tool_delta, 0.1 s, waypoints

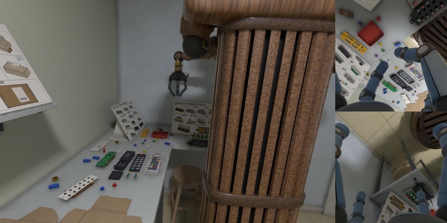R 725 266 1198, 0 100 0, -100 0 3, 195, tips 0 -110 179, 109 0 179, 0 109 179, -109 0 179. L 81 183 1395, 0 100 0, 100 0 -3, 25, tips 0 23 179, 146 0 158, 0 -22 178, -146 0 158. Base. Camera 553, 1 23 97, 100 -4 0

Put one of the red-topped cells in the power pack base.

R500500500500500500500r500500500 L500500500500500500499t500500500i499500500m500500500r500500501 B547498469
